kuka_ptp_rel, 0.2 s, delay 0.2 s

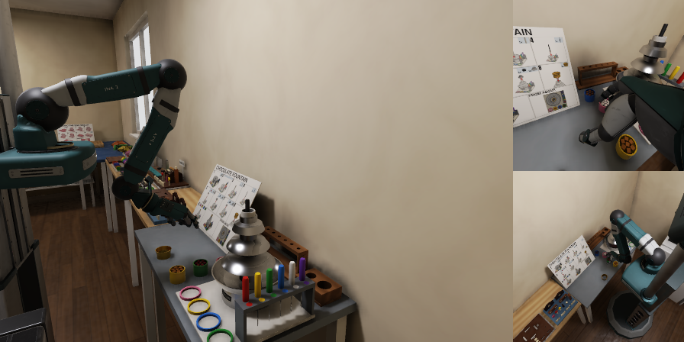R joints -3 68 143 -81 50, 411 53 155, 34 48 -81, 82 -57 1, 49, tips 15 3 124, 15 90 126, 7 44 74. Torso joints 842. Base. Camera 325 -962 564, 31 92 -22, 95 -32 0

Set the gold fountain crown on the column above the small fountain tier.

PTP_REL {A1 -6.09, A2 4.34, A3 -1.66, A4 -1.68, A5 -2.12}
GRIP(48.8)
